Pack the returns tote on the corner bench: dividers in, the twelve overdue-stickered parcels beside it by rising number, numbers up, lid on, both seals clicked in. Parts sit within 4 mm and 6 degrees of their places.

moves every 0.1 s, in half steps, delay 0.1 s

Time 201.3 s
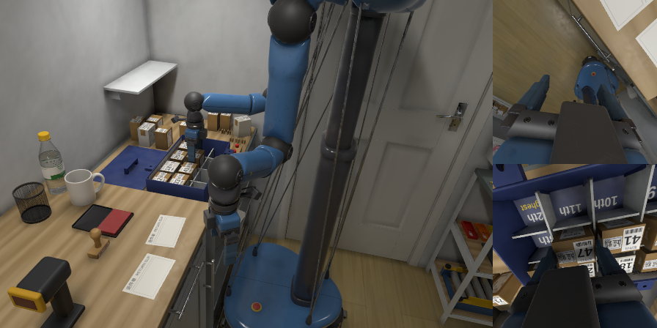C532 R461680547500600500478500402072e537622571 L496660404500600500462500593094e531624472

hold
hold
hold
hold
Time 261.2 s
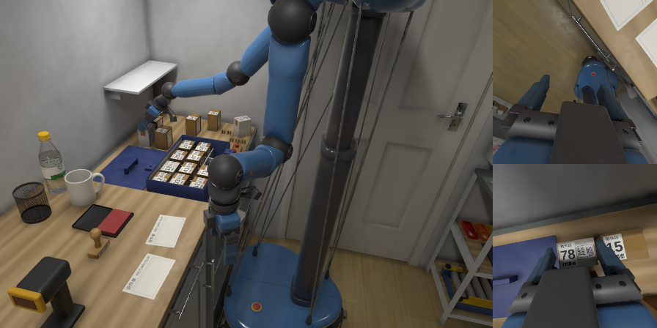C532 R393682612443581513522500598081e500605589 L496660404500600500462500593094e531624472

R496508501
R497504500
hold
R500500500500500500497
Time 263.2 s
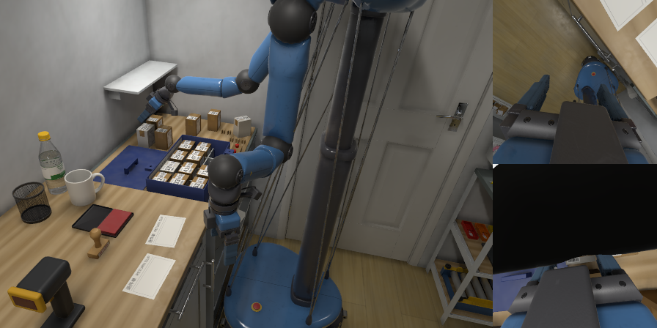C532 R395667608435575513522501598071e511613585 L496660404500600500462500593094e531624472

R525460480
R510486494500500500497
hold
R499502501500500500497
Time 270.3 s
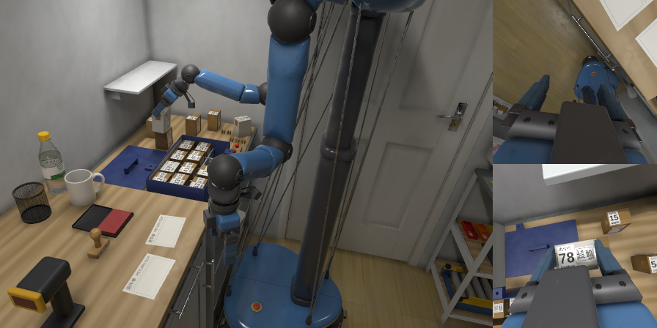C532 R419652588438578513521500598074e534621578 L496660404500600500462500593094e531624472

R597494419499502493500
R597496419
R597496422500500497500
R597494422
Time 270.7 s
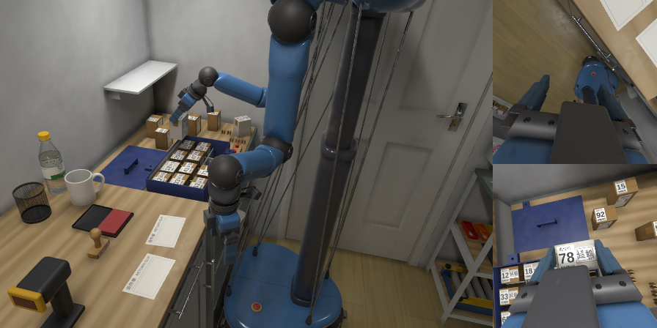C532 R440650571442580513522500597074e551623576 L496660404500600500462500593094e531624472

R595494421
R594498422
R589502426
R573510441
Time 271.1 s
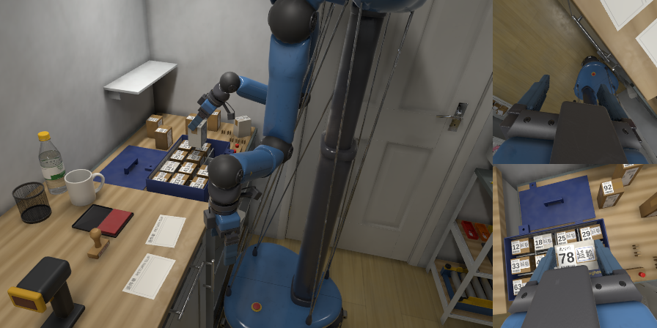C532 R462648554442581514523500597074e563623582 L496660404500600500462500593094e531624472

R552518456
R531524472
R518522484
R509512492
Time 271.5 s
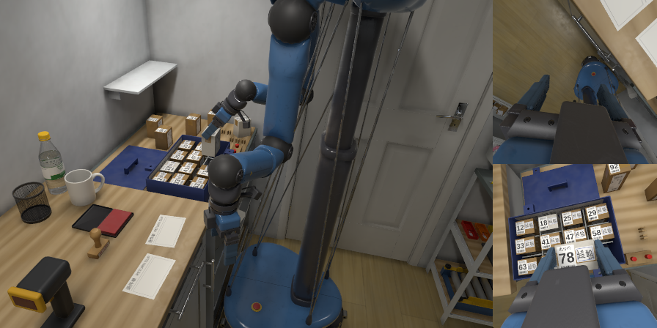C532 R474651544442581514522500597074e566622588 L496660404500600500462500593094e531624472

hold
hold
hold
hold
R501520501
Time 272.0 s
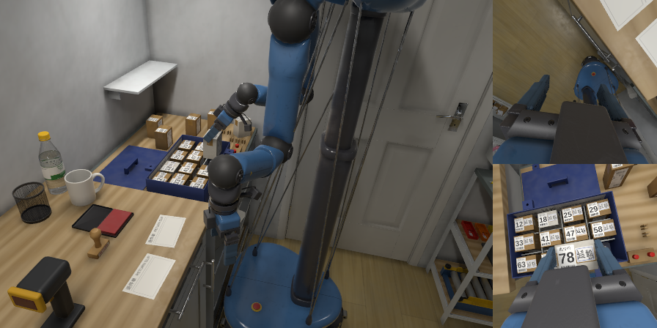C532 R475653543443581513522500597074e566622588 L496660404500600500462500593094e531624472

R501542501
R501558501499498499500
R500566500
R501570501
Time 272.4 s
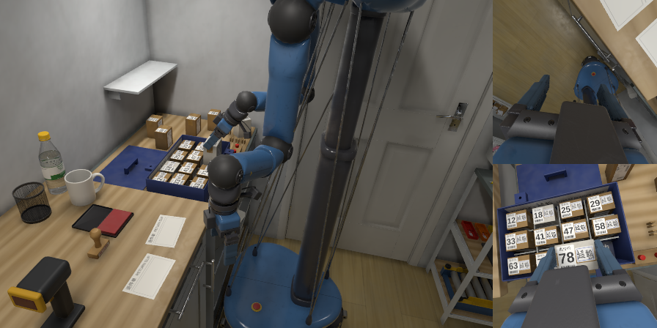C532 R475663544443581513522500598074e568622589 L496660404500600500462500593094e531624472

R503568500
R501558499
R500546500
R500534500
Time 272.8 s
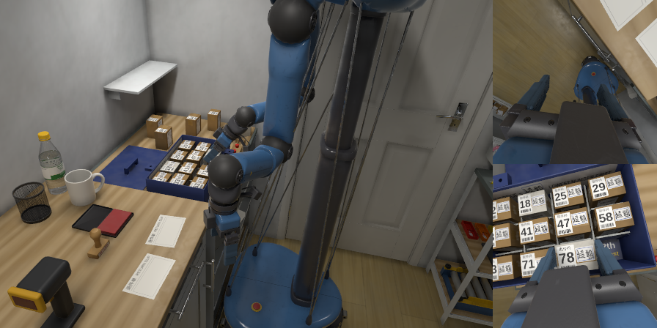C532 R475677544443581512521500598074e568622589 L496660404500600500462500593094e531624472

R501524499
R501516499
R500512500500500500504
R500506500
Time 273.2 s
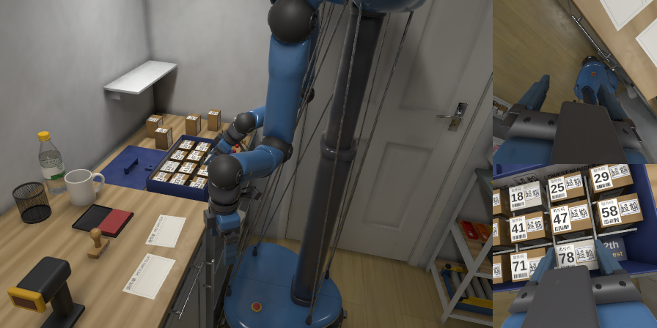C532 R475683544443581512522500598074e567622589 L496660404500600500462500593094e531624472

hold
R500502500500500500500
hold
hold
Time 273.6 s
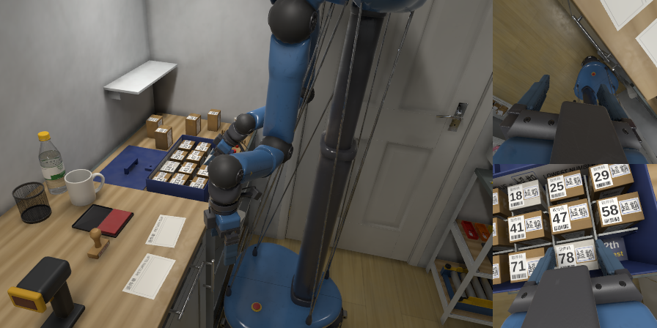C532 R475683544443581513522500598077e567622589 L496660404500600500462500593094e531624472

hold
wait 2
R500480500
R501460501
R502454506497502500500
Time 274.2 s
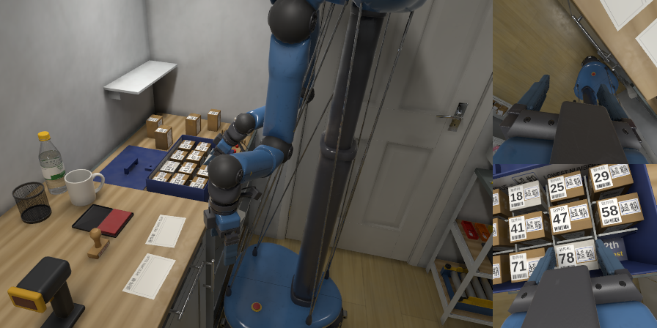C532 R475681544443581513522500598078e567622589 L496660404500600500462500593094e531624472

R503456513496508498485
R511460536488520495500
R516466560479532492500
R522478585477544489500
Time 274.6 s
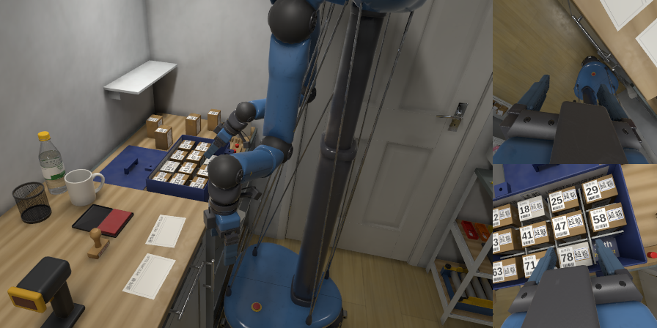C532 R476672547445583513529504596074e571621590 L496660404500600500462500593094e531624472

R527488597472554487500
R528498595472556487500
R527504591475556487500
R526506587479556489500
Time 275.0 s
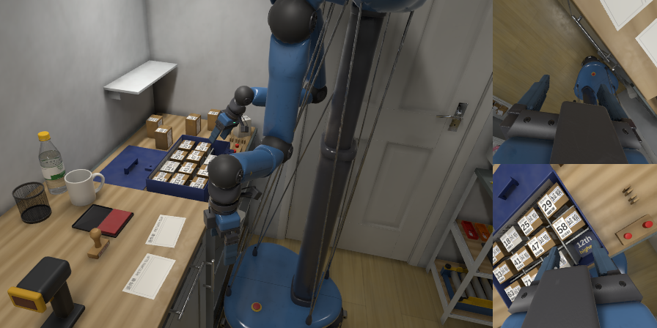C532 R482669567458590513562518576063e581619587 L496660404500600500462500593094e531624472

R527508585479556489500
R529510584481556490500
R529508584482558489500
R530506591485562486500
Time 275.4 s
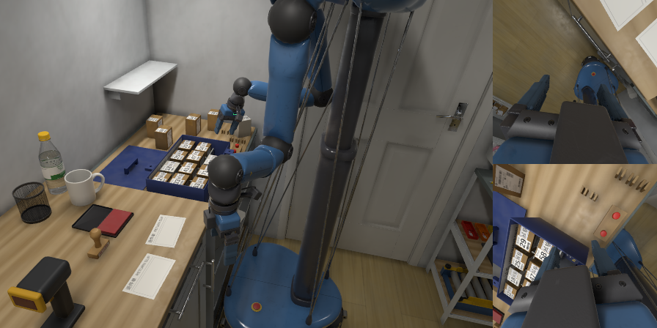C532 R488670586471595512589522540063e584618576 L496660404500600500462500593094e531624472

R530504597488568487500
R532502603490578482500
R535498608491590481500
R534492614496596480500
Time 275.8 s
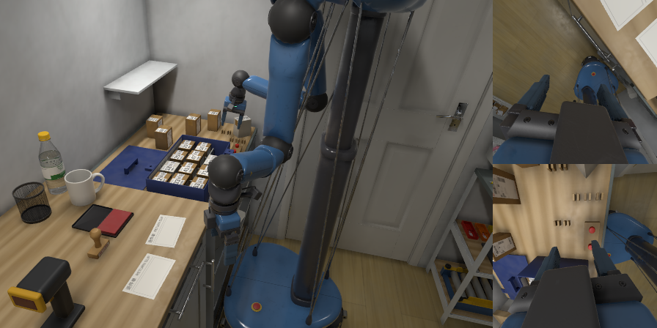C532 R496671610491599511597511479063e570622568 L496660404500600500462500593094e531624472

R534488614500592479500
R532488611504580480500
R529490602508564485500
R525498582508542488500
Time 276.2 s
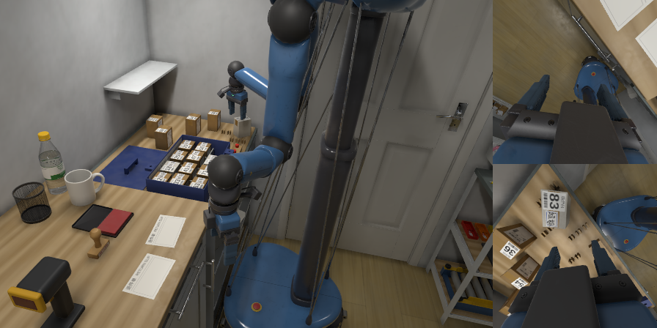C532 R502670631510599510570500428063e557623574 L496660404500600500462500593094e531624472

R518508559506524492500
R511512536504510496500
R507512520
R504508510
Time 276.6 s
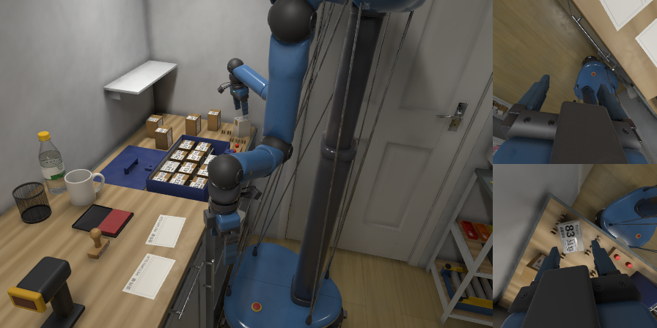C532 R507671644518598510552499415063e550623580 L496660404500600500462500593094e531624472

hold
hold
hold
hold
R500512503500502500500
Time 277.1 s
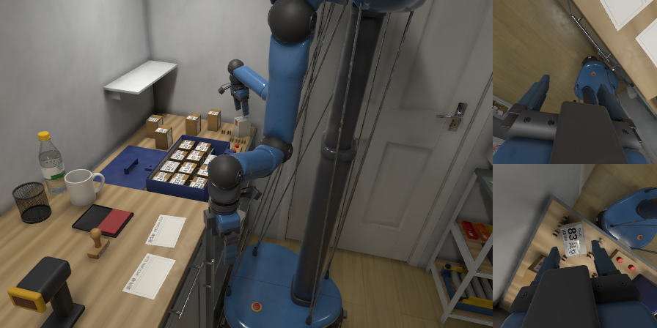C532 R507672646518598511552500415063e550623581 L496660404500600500462500593094e531624472

R501524504
R501526504
R501524504
R503518503
